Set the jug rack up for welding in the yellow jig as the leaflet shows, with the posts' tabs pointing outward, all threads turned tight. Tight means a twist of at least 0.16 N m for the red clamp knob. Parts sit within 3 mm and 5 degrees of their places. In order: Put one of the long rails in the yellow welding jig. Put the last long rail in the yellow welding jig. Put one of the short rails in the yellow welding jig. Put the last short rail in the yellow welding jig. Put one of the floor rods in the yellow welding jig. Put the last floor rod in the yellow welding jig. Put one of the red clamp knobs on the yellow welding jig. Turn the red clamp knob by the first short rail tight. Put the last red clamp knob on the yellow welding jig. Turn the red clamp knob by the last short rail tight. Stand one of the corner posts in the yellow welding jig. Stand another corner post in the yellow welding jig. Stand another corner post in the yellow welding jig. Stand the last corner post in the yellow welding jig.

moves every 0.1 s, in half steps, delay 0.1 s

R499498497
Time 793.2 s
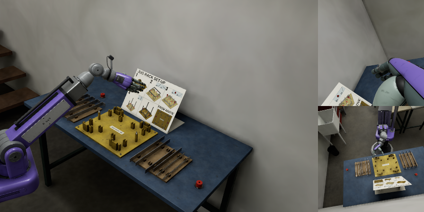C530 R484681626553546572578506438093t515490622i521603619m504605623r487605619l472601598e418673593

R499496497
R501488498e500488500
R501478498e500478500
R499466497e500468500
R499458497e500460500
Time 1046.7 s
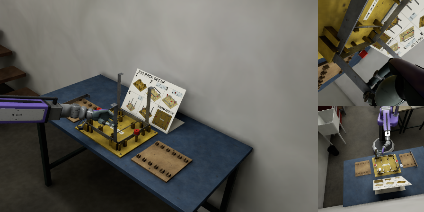C530 R460736597579506439559521578002t515540621i521558622m504555623r487551619l472552607e387715590

Rt500499500i500501500m500502500r500502500l500502500
Rt500495500i500505500m500505500r500506500l500505501
Rt500491501i500509501m500509501r500507500l501506501
Ri500509501r500511500l500510501
hold
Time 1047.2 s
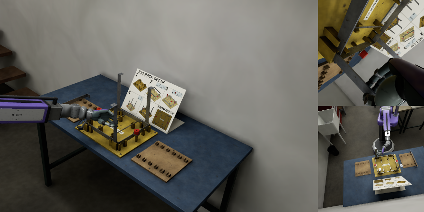C530 R460736596579506439559521578011t515536621i522563622m504560622r487557619l473557608e387715590

Rr500506500l500506500
Ri499500500l500504500
Ri499499500l499504500
Ri500498500l499504500
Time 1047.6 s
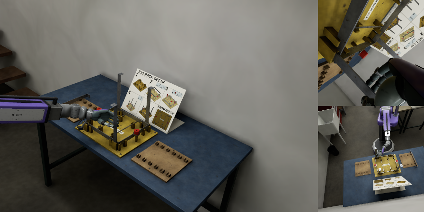C530 R460736596579506439559521578021t515531622i522569623m504564623r487565619l473566608e387715590

Ri500497500l499503500
hold
hold
R475496515
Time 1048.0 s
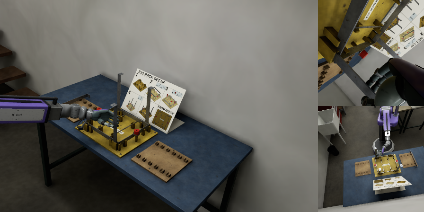C530 R460736596579506439559521578020t515530622i521566623m504564623r487566619l472570608e387715590

R450496537499500502500
R428496557499496506500
R420496569499494511500
R421500576500488520500
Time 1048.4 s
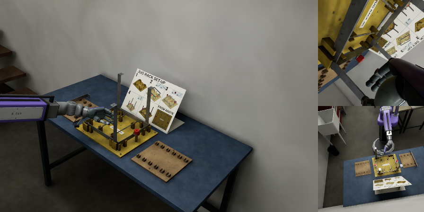C530 R451735603580507440557522579020t515530622i521565623m504564623r487566619l472570608e380714594

R428506579500482529500
R435508580499478535500
R440508578501478536500
R443508577501478536500
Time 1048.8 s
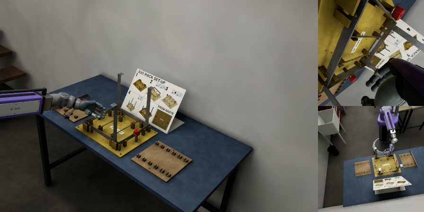C530 R437737619583520448544532584019t515530622i521565623m504564623r487566619l472570608e370707602

R444508578501478536500
R446508579501478536500
R446510579500478538500m500501500
R445510576500478538500
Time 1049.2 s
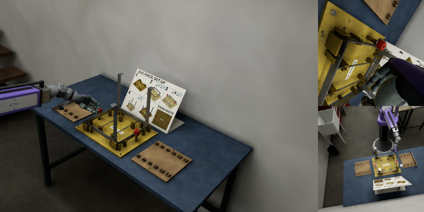C530 R425740635583540460523540589019t515530622i521565623m504564623r487566619l472570608e366700610

R446510574501478536500
R447510577503478537500
R450510576503478537500
R450510576501478536500
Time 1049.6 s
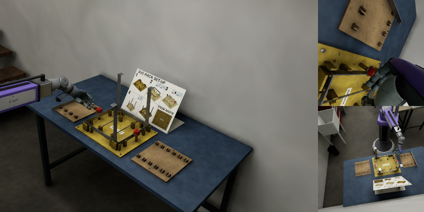C530 R414743651576559472500543590020t515530622i521565623m504565623r487566619l472570608e366695619

R450510576501476536500
R450510576501476536500
R452510575503478537500
R452510575503478537500
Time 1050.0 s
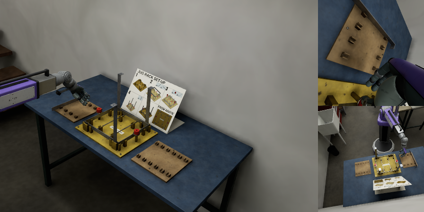C530 R403746666563576483476540588020t515530622i521565623m504565623r487566619l472570608e369692630

R455510574501478536500
R455510574501476536500
R455512574503478537500
R453512573503478537500
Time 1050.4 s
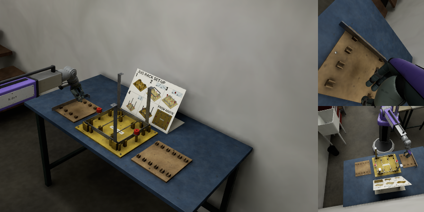C530 R393749682546589491454532583020t515530622i521565623m504565623r487566619l472570608e374692643

R453514573501478536500
R455514574501478536500
R457514575503478537500
R459516569502478534500
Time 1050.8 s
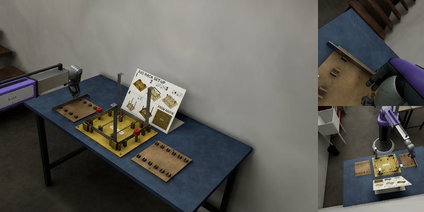C530 R382752697524597497436518575020t515530622i521565623m504565623r487566619l472570608e380695657

R463520562503480532500
R475526546502484525500
R486528526501490518500
R495520511
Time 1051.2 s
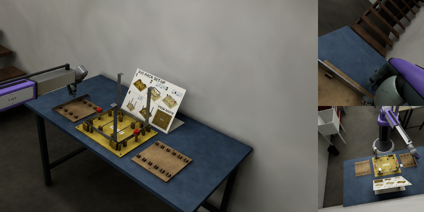C530 R374757709504600499424503565020t515530622i521565623m504565623r487566619l472570608e385702672

hold
R499498497502500501500
hold
R501498498
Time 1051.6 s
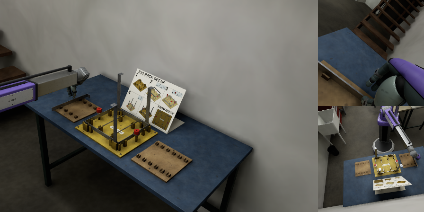C530 R373759711500600500423500564020t515530622i521565623m504565623r487566619l472570608e386705674

R498508499
R496526498
R496542500t500504500i500499500m500496500r500496500l501502500
R498546499t500505500i500497500m500494500r500495500l501501500
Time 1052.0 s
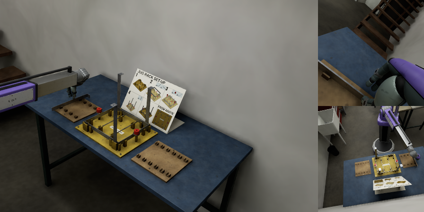C530 R373762711500600500423500564020t515530622i521565623m504565623r487566619l472570608e386707674

R498534499t500505500r500495500
R499516497t500504500i500497500m500495500r500495500
R499502497t500503500i500497500
Ri500497500
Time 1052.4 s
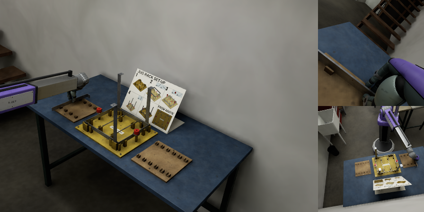C530 R373769711500600500423500564010t515536622i521562623m504559623r487560619l473571608e386714674

Ri500496499l500504500
Rt501503499i500499500m501498499
Rt501508497i500497499m501496499r500495500
Rt500502500i500501500m500496500r500497500l500499500
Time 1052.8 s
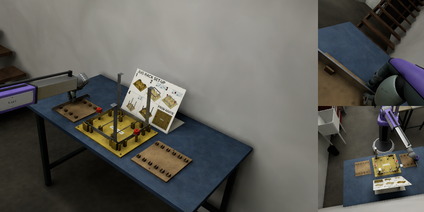C530 R373769711500600500423500564005t515538622i521558622m504557623r487558619l473574608e386714674

Rt500498500i501500500m500496500r500495500l500496500
Ri500502501m500501500r500499500
Rl500495500
Rr500501500l500495500
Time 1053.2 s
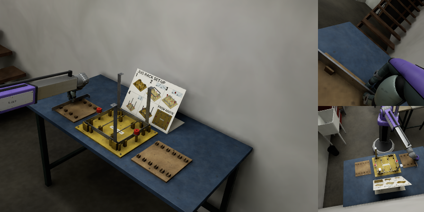C530 R373769711500600500423500564005t515537622i522559622m504554623r487554620l472571608e386714674

Rt500499500i500497499l500494500
Ri500496499l500495500
Rl500495500
Ri500502501l500495500
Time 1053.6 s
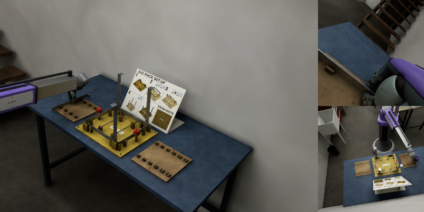C530 R373769711500600500423500564005t515536622i521557622m504556623r487555620l472565608e386714674

Rl500495500
Ri500501500l500495500
Ri500496499l500495499
Ri500497499l501495499
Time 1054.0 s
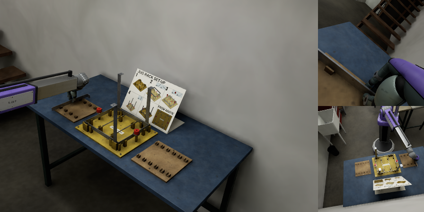C530 R373769711500600500423500564006t515536622i521559622m504556623r487555620l472559608e386714674

Ri500502500
Ri500501500l500499500
Ri500504501
Ri500503501
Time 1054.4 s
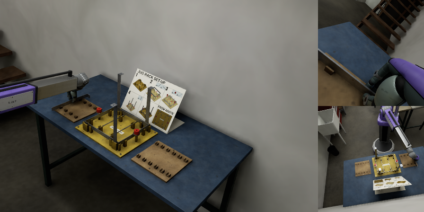C530 R373769711500600500423500564006t515536622i521558621m504556623r487555620l473554607e386714674

Rl500499500
Ri500500501
Ri500499500
Ri500498500
Ri500496499
Ri500495499
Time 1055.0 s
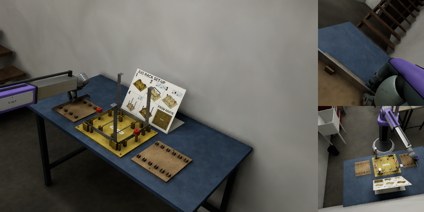C530 R373769711500600500423500564007t515536622i521559622m504556623r487555620l472553607e386714674

hold
Ri500497499
Rt500501500i500501500r500499500
Rt501506498i500498499m500498499r500498499
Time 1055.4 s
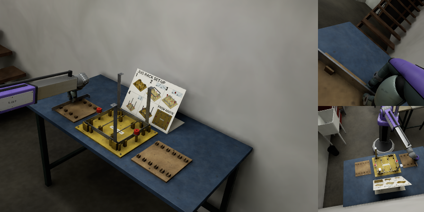C530 R373769711500600500423500564004t515536622i521554621m504556623r487555620l472553607e386714674

Rt500501501i500502501m500498500r500498500
Rt500504500i500505501m500495500r500498500
Rt500501500i500509502m500501500r500501500l500503501
Rt501506497i500504501m500500499
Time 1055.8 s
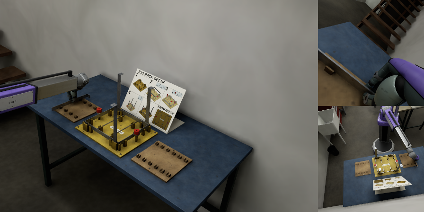C530 R373769711500600500423500564003t515538622i521558622m504554623r487553620l472553607e386714674

Rt501510495i499499499m500499498
Rt501511496i499496499
Rt501510497i500496499m500496499r501497499
Rr501496498l501499500
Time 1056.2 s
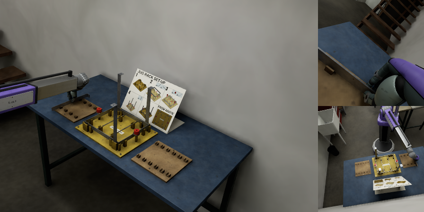C530 R373769711500600500423500564001t515541620i520558622m504555622r487556620l472556607e386714674

Rm500495498
Ri500499500
Rm500495498r500497499l500499500
Rr500498499
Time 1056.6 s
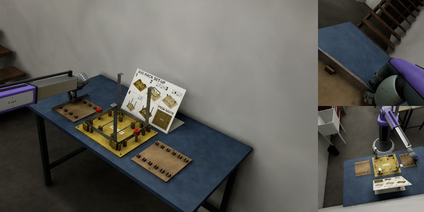C530 R373769711500600500423500564000t515541621i521556621m504555623r487555619l473556607e386714674

hold
Rt501512496i500498499m501493498
R498496499l500498500
hold
hold
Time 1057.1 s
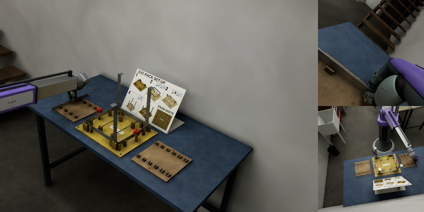C530 R373769711500600500423500564000t515541622i521556621m504554624r487555619l472555607e386714674

Rl501499500
hold
R499492497
R499466497
R500438496501500498500
R503426484501506489500
R509432471500514480500t501512495m500493496r501500500
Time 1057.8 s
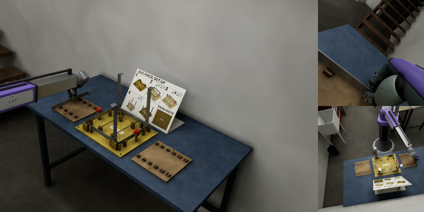C530 R373764711500600500423500563000t515541622i521556621m504554624r487554619l473554607e386709674

R516440457500520471500t500511495i500495499m500494497
R519450449502522468500
R521458446501522465500
R521458446501524465500
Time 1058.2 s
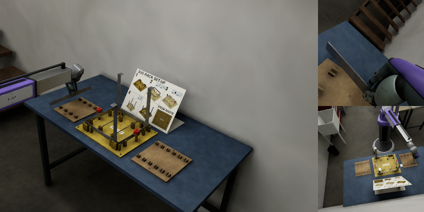C530 R376752704517599499432512572000t516542622i521558622m504553623r488554619l473554607e379696664

R521460446501524465500
R523460445501524465500
R523460445499522464500
R522462446499522464500
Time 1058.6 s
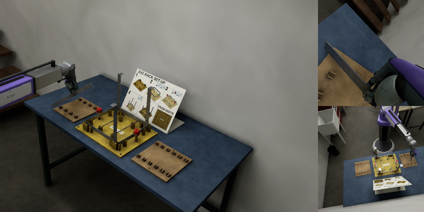C530 R381744693539592495449526582000t516542622i521558622m504553623r488554619l473554607e369688652

R523464445500524462500
R523462445501524463500
R525462445501524463500t498510495
R525464445501522463500
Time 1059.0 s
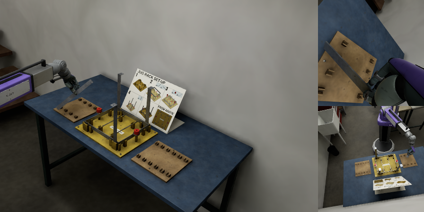C530 R387737683559580487471536589000t516542622i521558622m504553623r488554619l473554607e359684642

R525466445501522463500
R526466444501524463500
R526464444499524464500
R528464445499524464500
